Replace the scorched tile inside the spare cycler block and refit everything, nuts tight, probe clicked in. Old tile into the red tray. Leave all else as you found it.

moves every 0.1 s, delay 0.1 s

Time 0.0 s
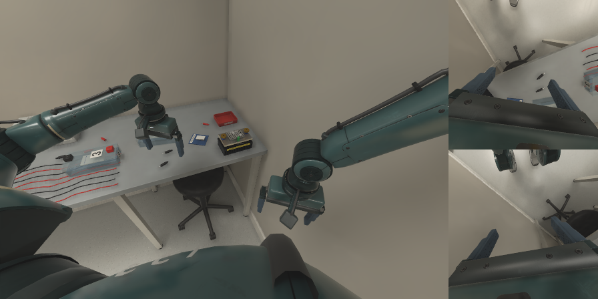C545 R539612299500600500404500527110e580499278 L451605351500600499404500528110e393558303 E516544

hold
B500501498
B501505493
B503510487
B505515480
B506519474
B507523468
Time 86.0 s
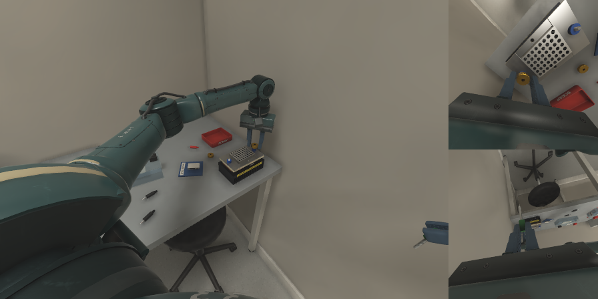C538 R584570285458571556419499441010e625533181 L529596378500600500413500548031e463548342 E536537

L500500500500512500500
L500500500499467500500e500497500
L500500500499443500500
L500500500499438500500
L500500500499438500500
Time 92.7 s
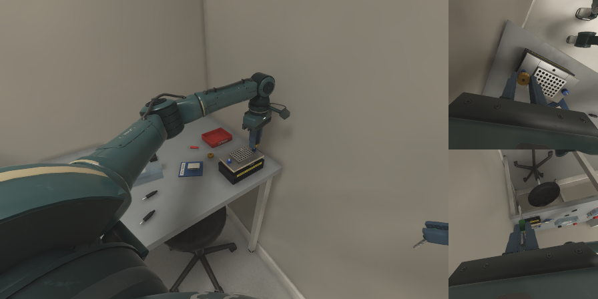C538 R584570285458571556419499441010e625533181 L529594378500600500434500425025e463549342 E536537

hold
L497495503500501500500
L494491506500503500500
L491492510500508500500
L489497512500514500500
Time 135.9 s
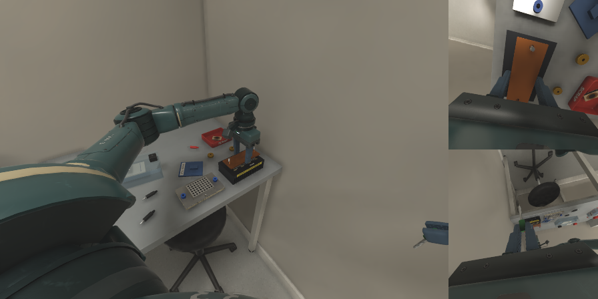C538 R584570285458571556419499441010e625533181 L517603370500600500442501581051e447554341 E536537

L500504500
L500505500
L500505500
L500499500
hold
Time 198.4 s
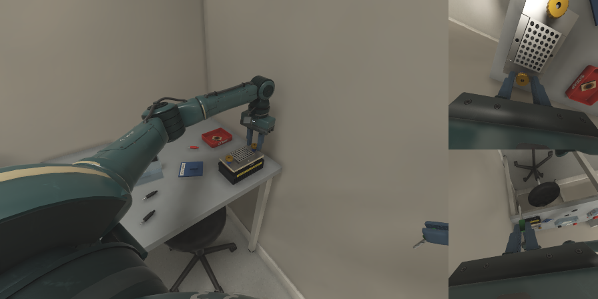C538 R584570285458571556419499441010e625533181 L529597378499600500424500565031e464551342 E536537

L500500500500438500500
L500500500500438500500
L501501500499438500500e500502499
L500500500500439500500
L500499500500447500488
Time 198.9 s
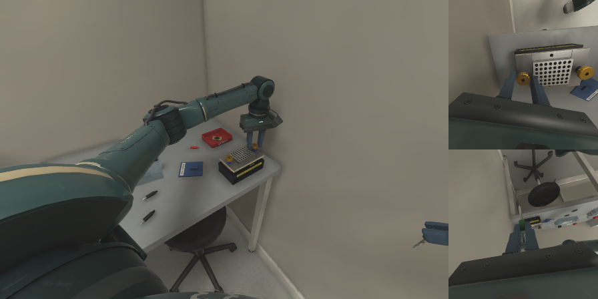C538 R584570285458571556419499441010e625533181 L529597378499600500408499460032e464552342 E536537

L500500500500489500500
L500500500500533500500
L500500500500556500500e498496500
L500500500500561500500
L500500500500562500494
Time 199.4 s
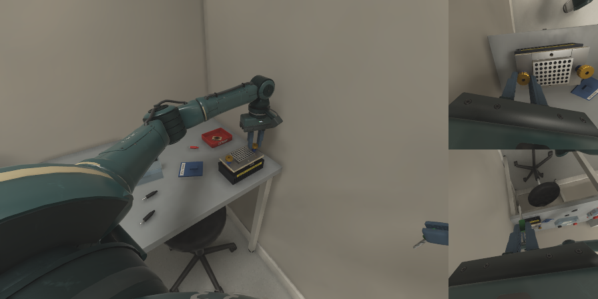C538 R584570285458571556419499441010e625533181 L529597378499600500401499483025e464552342 E536537

L499500500500561500500e497495500
L499500500501562500500
L499500500501553500510
L499500500500512500506
L499500500499467500500
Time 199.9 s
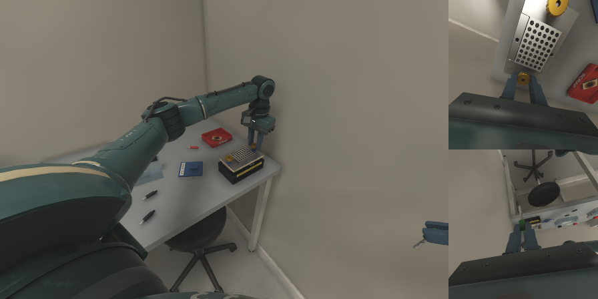C538 R584570285458571556419499441010e624533181 L529597378499600500433499574030e463551342 E536537

L500501500499444500500e501501500
L500500500500438500500
L500500500500438500500
L500500500500439500500
L501500500499438500500e502502500
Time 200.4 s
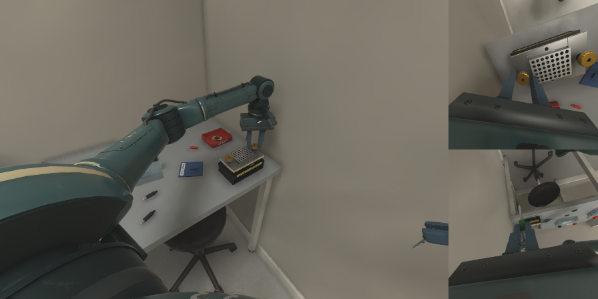C538 R584570285458571556419499441010e625533181 L529597378500600500402500481031e463552342 E536537

L500500500500446500488
L500500500500488500500
L500500500500534500500
L500500500500557500500
L500500500500562500500e499496500
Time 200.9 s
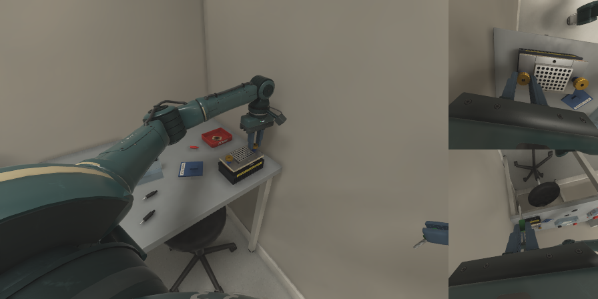C538 R584570285458571556419499441010e625533181 L529597378500600500408500462025e464553342 E536537

L500500500500562500500
L499500500501562500500
L499500500501562500500e498494501
L499500500500553500510
L499500500500512500506
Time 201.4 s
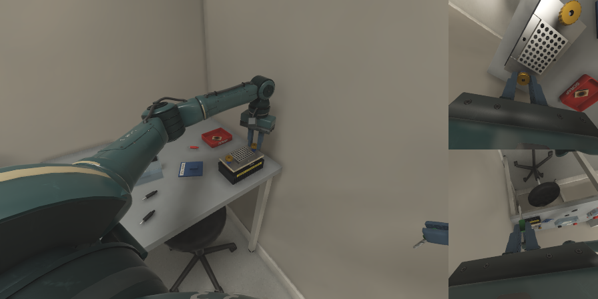C538 R584570285458571556419499441010e624533181 L529597378500600500425500566025e463551342 E536537

L499500500500467500500
L500500500500443500500
L501500500499438500500
L501500500499439500500e502501500
L500500500500439500500
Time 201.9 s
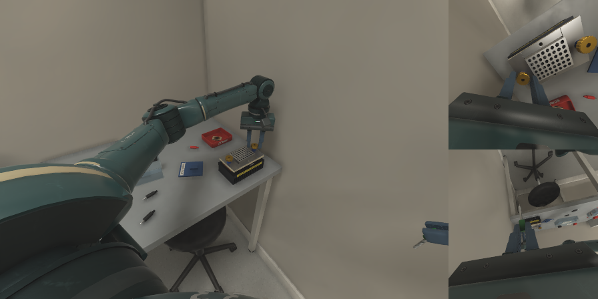C538 R584570285458571556419499441010e625533181 L529597378500600500400500504031e464552342 E536537

L500500500500438500500
L499500500500446500488
L500500500500488500500
L500500500500534500500e500495501
L500500500500557500500
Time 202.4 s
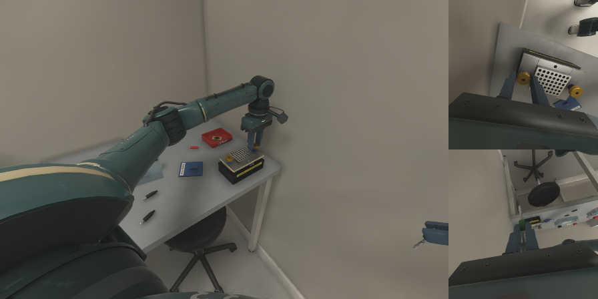C538 R584570285458571556419499441010e625533181 L529597378500600500418500443031e464553342 E536537

L500500500500561500500
L500500499500560500500
L499500499500561500500
L499500499500562500500e499494501
L499500499500558501500
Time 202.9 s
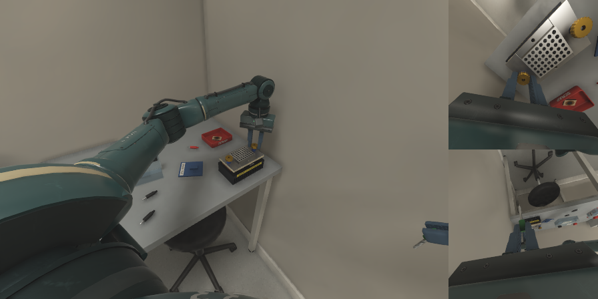C538 R584570285458571556419499441010e624533181 L529597378500600500412500548025e464552342 E536537

L499500500500537501500
hold
L498500500501502500500
hold
hold
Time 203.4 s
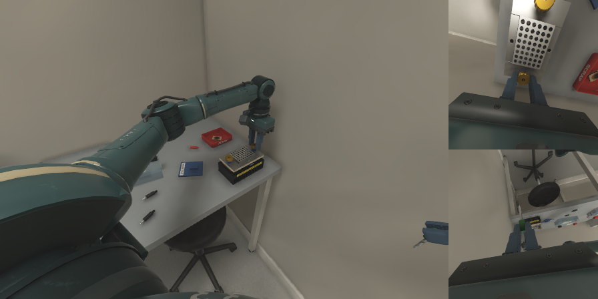C538 R584570285458571556419499441010e624533181 L529597378500600500442500581025e463550342 E536537

L500500500500500500500
hold
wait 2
L499500500500474501510
L498500500499449501506
L499500500499439500500
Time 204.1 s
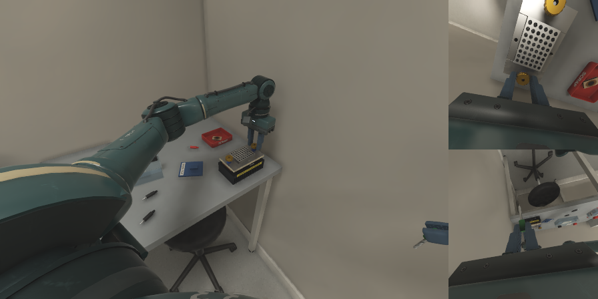C538 R584570285458571556419499441010e625533181 L529597378499600500424499565034e464550342 E536537

L500500500500439500500e500501500
L500500500500438500500
L500500500500438500500
L500500500500438500500
L500500500500447500488e500501500
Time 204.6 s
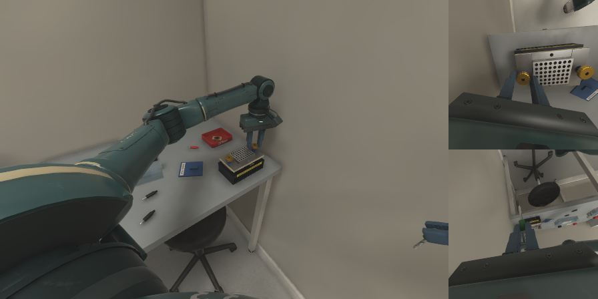C538 R584570285458571556419499441010e625533181 L529597378499600500408499460031e464552342 E536537

L500500500500488500500
L500500500500533500500
L500500500500556500500
L500500500500561500500
L500500500500562500500e498495500
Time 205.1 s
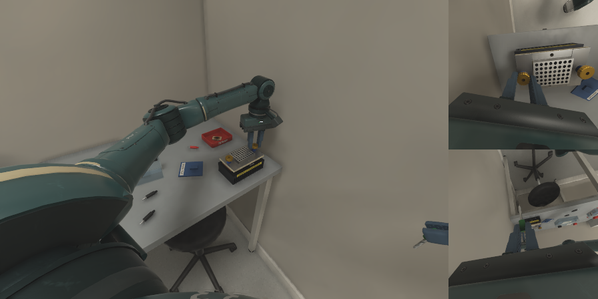C538 R584570285458571556419499441010e624533181 L529597378499600500401499483025e464552342 E536537

L499500500500561500500
L499500500500562500500
L499500500500554500510
L499500500500512500507
L499500500500466500500e498499500
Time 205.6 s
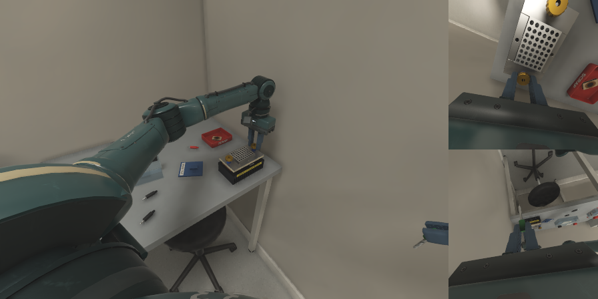C538 R584570285458571556419499441010e624533181 L529597378499600500433499574030e464551342 E536537

L500500500500444500500
L500499500500439500500
L500500499500438500500
L500500500500437499500
L500500500500439499500e498502500
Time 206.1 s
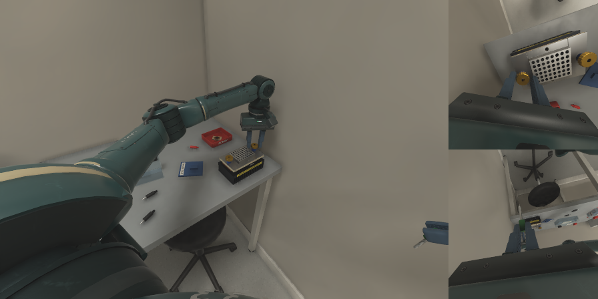C538 R584570285458571556419499441010e625533181 L529596378499600500402499481031e464552342 E536537

L500500500499447500488
L500500500500489500500
L500501500500534500500
L500501500500557500500
L500501500501561500500e499495501
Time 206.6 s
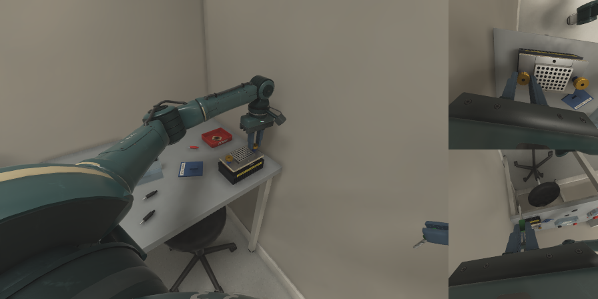C538 R584570285458571556419499441010e624533181 L529597378500600500408500462025e464553342 E536537

L500501500501561500494
L499501500500562500500
L499501500500562500500
L499501500500553500510
L499501500500512500507e498498500
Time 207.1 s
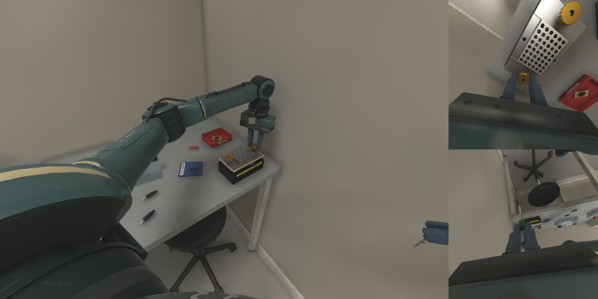C538 R584570285458571556419499441010e624533181 L529597378500600500425500566024e463551342 E536537

L499501500500466500500
L500499500500443500500
L500500500500439500500
L501499500500438500500e502502500
L501500500499438500500
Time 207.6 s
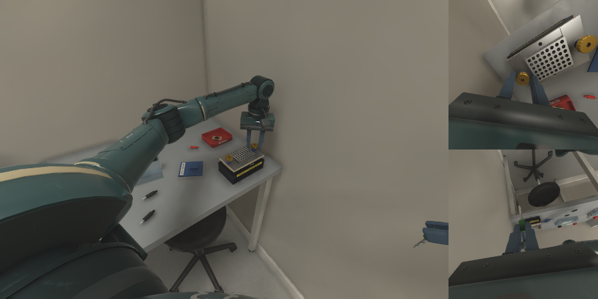C538 R584570285458571556419499441010e625533181 L529597378500600500400500504031e463552342 E536537

L500500500499438500500e500499500
L499501500500447500488
L500499500500488500500
L500500500500534500500
L500500500500557500500
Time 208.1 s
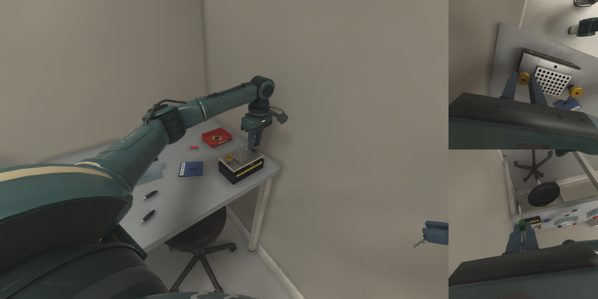C538 R584570285458571556419499441010e625533181 L529597378500600500418499443025e464552342 E536537

L500500499500561500500
L500500499500561500494
L500500499500561500500e498495500
L499500499500562500500
L499500499500554500510
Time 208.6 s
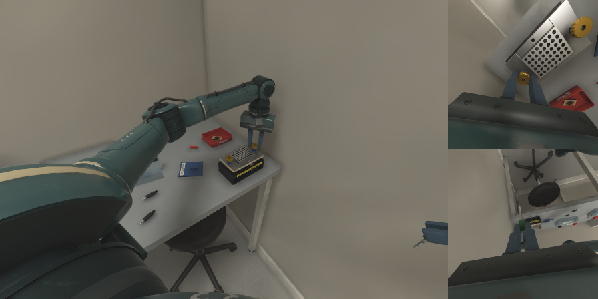C538 R584570285458571556419499441010e624533181 L529597378499600500413500548024e464551342 E536537

L499500500500511500507
L499500500500466500500
L499500500500444500500e498500500
L500500500500439500500
L500499500500438500500
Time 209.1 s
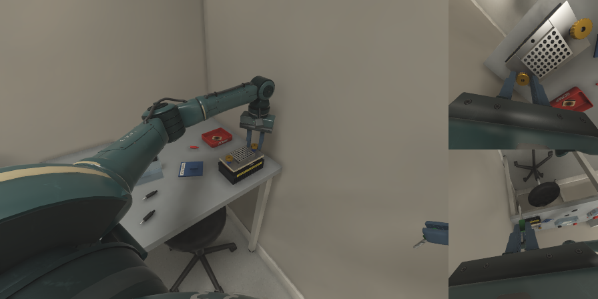C538 R584570285458571556419499441010e624533181 L529597378499600500403499526031e463551342 E536537

L500500500499439500500
L500500500500438500500
L500501500500447500488e499500500
L500500500500488500500
L500499501500533500500
